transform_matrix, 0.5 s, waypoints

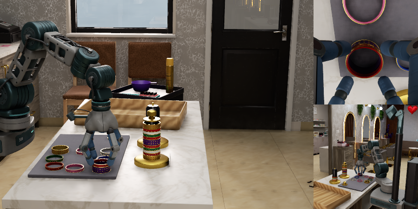R 568 -293 944, 0 0 -100, 63 78 0, 65, tips 0 -42 157, 43 0 157, 0 42 157, -42 0 157. Base. Camera 983 -1840 1494, -15 96 -23, 99 15 0
matrix: -0.780 0.626 -0.001 0.568 0.626 0.780 -0.001 -0.293 0.000 -0.002 -1.000 0.944; gripper: 0.065; thumb: 0.000 -0.042 0.157; index: 0.043 0.000 0.157; middle: 0.000 0.042 0.157; ring: -0.042 0.000 0.157
base: 0.000 0.000 0.000

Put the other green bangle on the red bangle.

matrix: -0.833 0.554 -0.002 0.519 0.554 0.833 -0.001 -0.275 0.001 -0.002 -1.000 0.963; gripper: 0.066; index: 0.042 0.000 0.157; middle: 0.000 0.043 0.157
